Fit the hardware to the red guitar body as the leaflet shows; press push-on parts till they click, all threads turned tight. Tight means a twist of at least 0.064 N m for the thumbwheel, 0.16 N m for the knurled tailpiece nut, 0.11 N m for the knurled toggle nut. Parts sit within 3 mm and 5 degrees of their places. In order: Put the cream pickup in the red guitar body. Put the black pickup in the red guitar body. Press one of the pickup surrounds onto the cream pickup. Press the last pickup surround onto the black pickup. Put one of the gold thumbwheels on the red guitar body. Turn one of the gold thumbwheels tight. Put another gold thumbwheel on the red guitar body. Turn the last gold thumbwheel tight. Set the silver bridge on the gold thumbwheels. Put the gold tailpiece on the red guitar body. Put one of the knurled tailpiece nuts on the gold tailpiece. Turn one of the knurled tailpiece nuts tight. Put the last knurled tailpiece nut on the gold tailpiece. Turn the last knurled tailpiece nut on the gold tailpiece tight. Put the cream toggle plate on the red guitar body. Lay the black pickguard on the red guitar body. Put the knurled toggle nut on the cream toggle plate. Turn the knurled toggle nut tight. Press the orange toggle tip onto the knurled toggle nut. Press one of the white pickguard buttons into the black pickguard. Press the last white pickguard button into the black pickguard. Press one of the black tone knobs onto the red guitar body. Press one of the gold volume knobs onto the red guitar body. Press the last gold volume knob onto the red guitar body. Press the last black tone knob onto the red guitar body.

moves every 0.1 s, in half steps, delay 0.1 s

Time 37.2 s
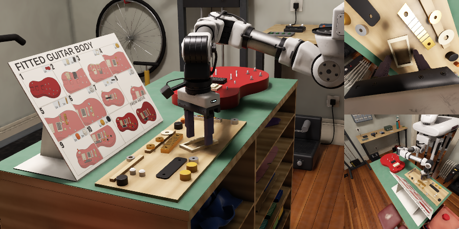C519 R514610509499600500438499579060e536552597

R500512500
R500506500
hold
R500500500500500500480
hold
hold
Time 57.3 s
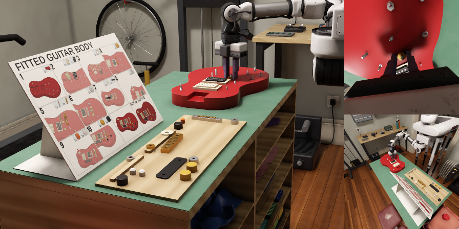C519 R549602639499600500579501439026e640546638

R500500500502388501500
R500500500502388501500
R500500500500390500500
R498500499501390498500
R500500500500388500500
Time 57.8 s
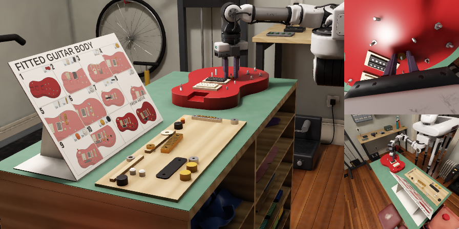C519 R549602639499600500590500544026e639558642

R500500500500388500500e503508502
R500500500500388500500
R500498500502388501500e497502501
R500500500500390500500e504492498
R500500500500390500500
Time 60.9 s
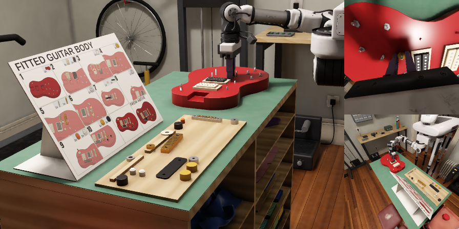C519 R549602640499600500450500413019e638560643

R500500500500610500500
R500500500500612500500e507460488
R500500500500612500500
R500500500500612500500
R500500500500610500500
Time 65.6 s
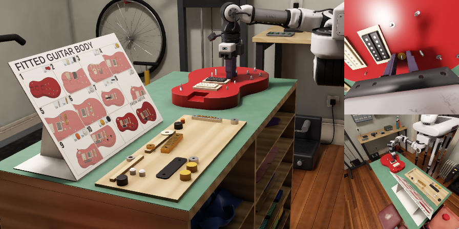C519 R549602639499600500539500592026e638560643

R500498500502388501500e503498499
R500500500500388500500e501494498
R500500500500388500500
R500500500500388500500e502506501
R500500500500390500500e501494498
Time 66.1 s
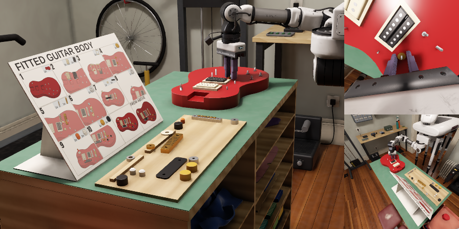C519 R549602639499600501441499581026e639560643

R500500500500390500500
R500500500500388500500e501492498
R499500502500388500500
R500500500502388501500e499508502
R500502500500388500500e501494498
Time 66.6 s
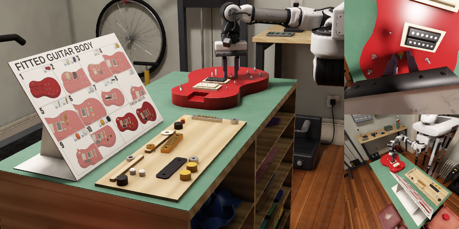C519 R549602639499600500402499483026e638560643

R500500500500388500500
R500498500500392500500e498512503
R500502500500412500500
R500500500500438500500
R500500500500468500500
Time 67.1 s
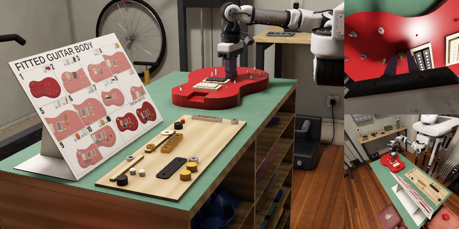C519 R549602640499600500453500412026e638562643

R500500500
hold
R500500500500500500486
R500500500
hold
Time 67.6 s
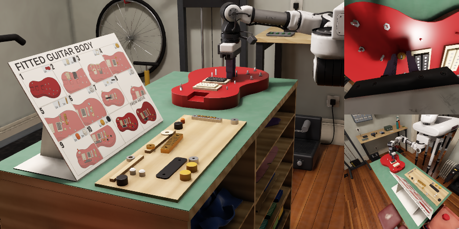C519 R549602640499600500461500408026e638563643

hold
hold
hold
R500500500500546500500
R500500500500590500490
R500500500500610500500
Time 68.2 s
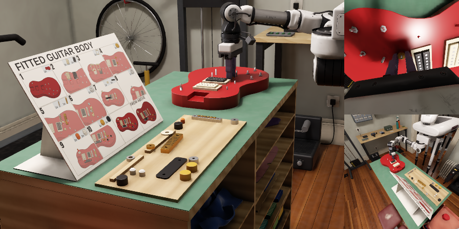C519 R549602640499600500442500419019e638562643

R500500500500610500500
R500500500500612500500
R500500500500612500500e506458487
R500500500500612500500
R498500499500612500500
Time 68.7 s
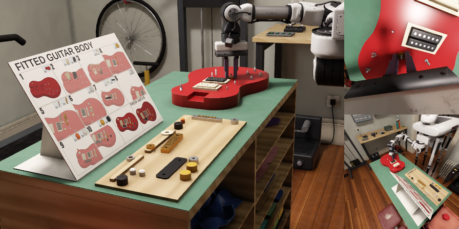C519 R549602640499600501400499506019e640553641

R498500499500612500500
R498500499499612502500e499494497
R498500499499610502500
R498500499499610502500e498508503
R498500499500612500500e499502502
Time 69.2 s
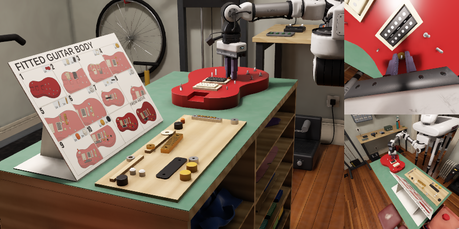C519 R549602639499600501453499588019e640547638

R497500501499612502500e499504502
R497500501499612502500e500502500
R497500501500612500500e498496499
R497500501500612500500e499504502
R497500501499612502500
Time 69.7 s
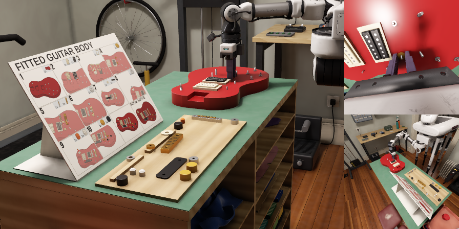C519 R549602639500600501551499586019e640547638

R497500501499612502500e499504502
R499500502500612500500e499502502
R499500502500610500500e500512504
R499500502500610500500e500502500
R499500502500612500500e502504501
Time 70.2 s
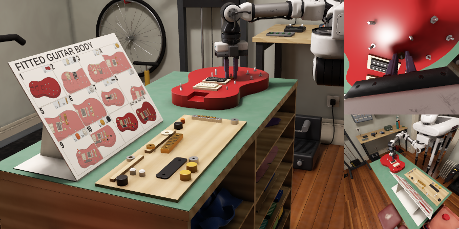C519 R549602639500600500600500492019e640547638

R499500502500612500500e502502501
R499500502500612500500
R501500503500608500500
R501500503500588500500
R501500503500562500510
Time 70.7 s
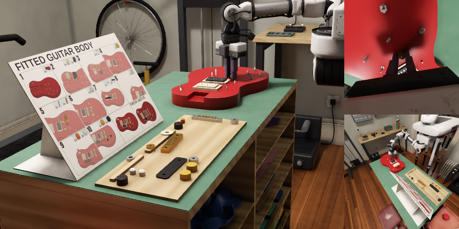C519 R549602639499600501551501414019e640542636

R502500501500534500507
hold
hold
hold
hold
hold
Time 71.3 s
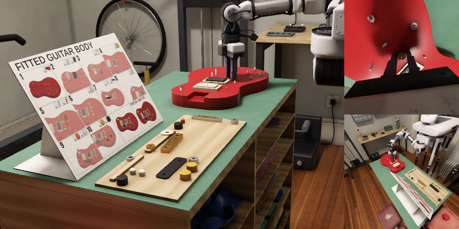C519 R549602639499600501537501407026e640540636

hold
R500500500500454500500e500526512
R500500500500410500500
R497500501500390500500
R497500501500390500500
R500500500500388500500
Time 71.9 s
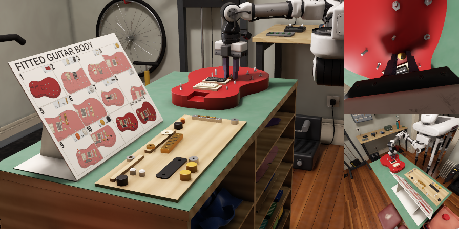C519 R549602639499600500585501447026e640547638

R500500500502388501500
R501500498502388501500e497542512
R500500500500390500500
R500502500500390500500
R500500500500388500500
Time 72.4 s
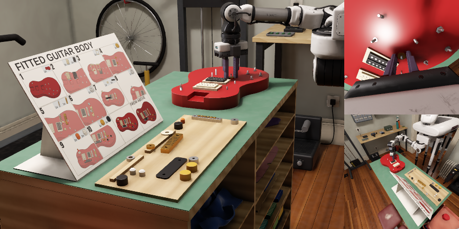C519 R549602640499600500585501553026e639559642

R500500500500388500500e500498500
R500500500502388501500
R500500500502390501500e497502501
R500502500500390500500e498496499
R500500500500388500500
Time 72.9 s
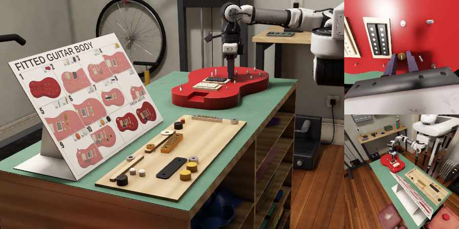C519 R549602639499600501510499600026e639560643

R500500500500388500500e499506502
R500500500500388500500e501494498
R500500500500390500500
R500500500500390500500e500498500
R500500500500388500500e501492498
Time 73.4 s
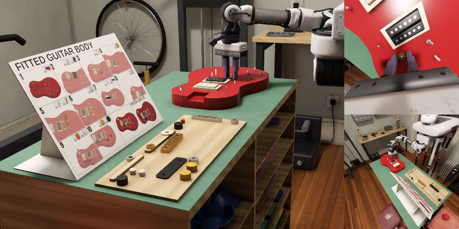C519 R549602639499600500415499552026e638560643

R500500500502388501500
R500500500500388500500e500502500
R500500500500388500500e501492498
R500500500500390500500
R500500500500390500500e502504501
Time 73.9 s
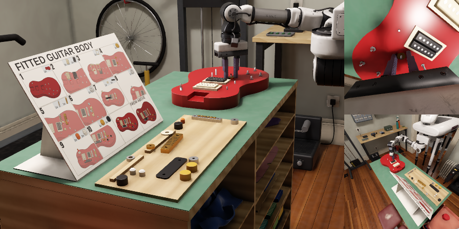C519 R549602639499600501407500464026e639559642

R499500502500392500500e501494498
R500500500500412500500
R500500500500438500500
R500500500500466500500
hold
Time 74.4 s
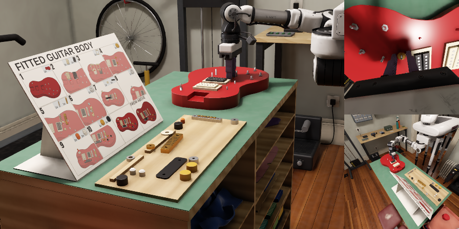C519 R549602640499600500459500409026e638561643

hold
R500500500500502500486
hold
hold
hold
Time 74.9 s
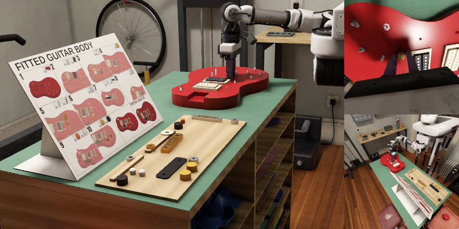C519 R549602640499600500460500408020e638561643

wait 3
R500500500500500500490
hold
hold
R500500500500544500500
R500500500500590500500
R500500500500610500500e506462490
R500500500500610500500
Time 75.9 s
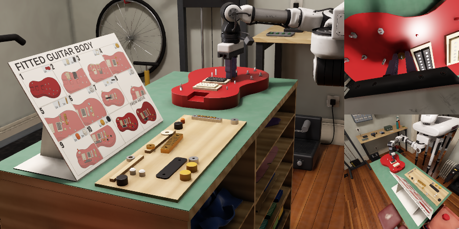C519 R549602640499600500434500425019e639559642

R500500500500612500500
R500500500500612500500
R500500500500612500500
R498500499498612499500
R498500499498612499500e500488496
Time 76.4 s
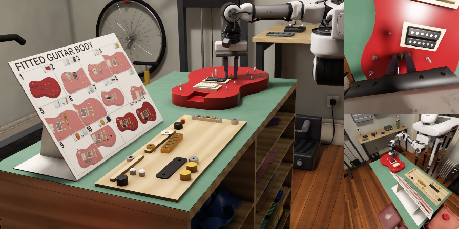C519 R549602640499600501402499517019e640549639

R498500499500610500500e500502500
R498500499500610500500e500512504
R498500499500612500500
R498500499500612500500e499504502
R497500501500610500500
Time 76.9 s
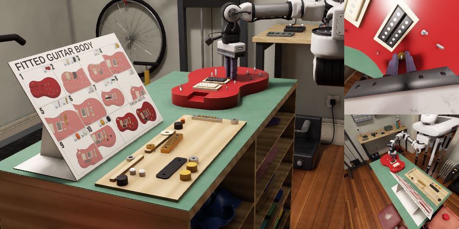C519 R549602639500600501463499593019e640547638

R497500501499610502500e501506503
R497500501499612502500e501506503
R497500501500612500500e500500500
R497500501500612500500e499504502
R497500501500612500500
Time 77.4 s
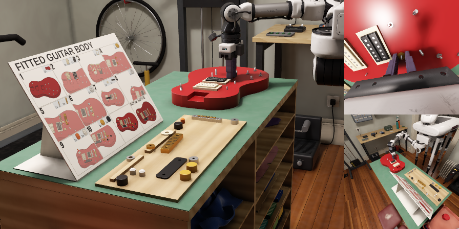C519 R549602639500600501560500580019e640547638

R499500502500612500500e499504502
R499500502500610500500e500502500
R499500502500610500500e499506502
R499500502500612500500e500500500
R499500502500612500500e501496498
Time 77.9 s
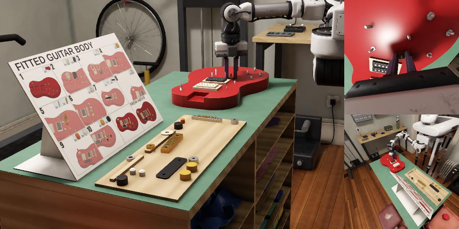C519 R549602639499600500600501491019e640547638

R499500502500612500500e500500500
R499500502500608500500e499494497
R499500502500588500500
R499500502500562500510
R502500501500534500507
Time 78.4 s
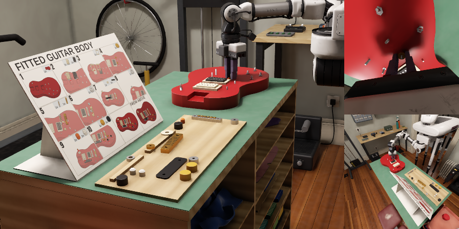C519 R549603639499600501546501411019e640544637

hold
hold
hold
hold
hold
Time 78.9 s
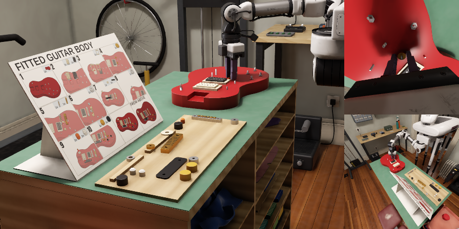C519 R549603639499600501537501407026e640543637

hold
R498500499500458500500
R498500499500416500500
R499500502500400500500e497542517
R500502500500398500500
R500500500502398501500
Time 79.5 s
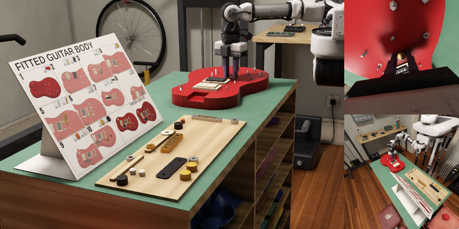C519 R549603640499600500587501450026e640551640

R500500500502398501500
R500500500500398500500
R500502500501398498500
R498500499500398500500
R500500500500398500500
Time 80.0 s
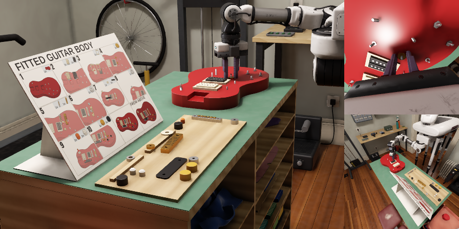C519 R549603640499600501595500531026e639557642

R500500500500398500500e502502501
R500500500502398501500
R500500500502398501500e500502500
R500502500500398500500e504492498
R500500500500398500500
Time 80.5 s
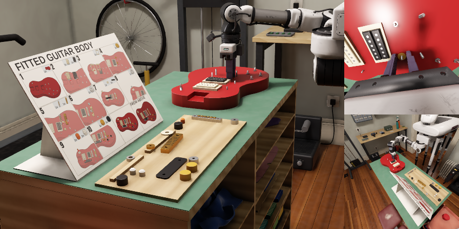C519 R549603639499600501522500597026e639559642

R500498500500398500500
R500500500500398500500e501494498
R500500500500398500500
R500500500500398500500
R500502500500402500500e501494498
